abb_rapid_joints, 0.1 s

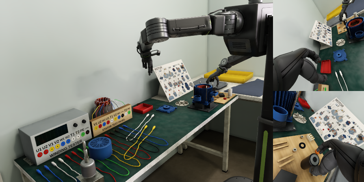R joints 40 46 -66 57 102 -32 -53, 550 -324 90, 0 0 -100, 78 63 0, 50, tips 13 8 104, 20 71 106, 6 71 105, -8 34 55, -19 34 49. L joints 93 73 -110 101 100 -37 -21, 512 319 322, 0 0 -100, -75 66 0, 44, tips 13 -11 105, 20 -68 105, 5 -68 105, -8 -34 55, -18 -33 50. Torso joints 870. Base. Camera -596 1105 627, 82 -50 -29, -54 -84 -8
T_ROB_R: MoveAbsJ [40.3,45.7,-66.1,57.3,102.2,-31.7,-53.5], vmax, fine, tool0;
T_ROB_R: g_MoveTo 49.9;
T_ROB_R: Set_thumb [12.8,8.2,104.2];
T_ROB_R: Set_index [19.7,70.6,105.5];
T_ROB_R: Set_middle [5.6,70.8,105.2];
T_ROB_R: Set_ring [-8.5,33.9,55.1];
T_ROB_R: Set_little [-18.6,33.8,49.1];
T_ROB_L: MoveAbsJ [93.5,73.3,-110.4,101.2,100.2,-37.4,-20.9], vmax, fine, tool0;
T_ROB_L: g_MoveTo 44.4;
T_ROB_L: Set_thumb [12.8,-10.8,104.5];
T_ROB_L: Set_index [19.9,-67.6,105.3];
T_ROB_L: Set_middle [5.3,-68.1,105.2];
T_ROB_L: Set_ring [-8.0,-33.6,55.2];
T_ROB_L: Set_little [-17.6,-32.7,49.8];
Set_torso [869.6];
Set_base [0.0,0.0,0.0];

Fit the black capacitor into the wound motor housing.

T_ROB_R: MoveAbsJ [39.0,42.4,-64.1,51.8,104.3,-31.9,-58.9], vmax, fine, tool0;
T_ROB_R: g_MoveTo 50.3;
T_ROB_R: Set_thumb [12.8,7.8,104.2];
T_ROB_R: Set_index [19.7,70.4,105.2];
T_ROB_R: Set_middle [5.6,71.1,105.2];
T_ROB_R: Set_ring [-8.5,33.9,54.8];
T_ROB_R: Set_little [-18.5,34.0,48.9];
T_ROB_L: Set_thumb [12.7,-10.5,104.6];
T_ROB_L: Set_middle [6.0,-67.5,105.0];
T_ROB_L: Set_ring [-8.0,-33.8,54.8];
T_ROB_L: Set_little [-18.0,-33.1,49.2];
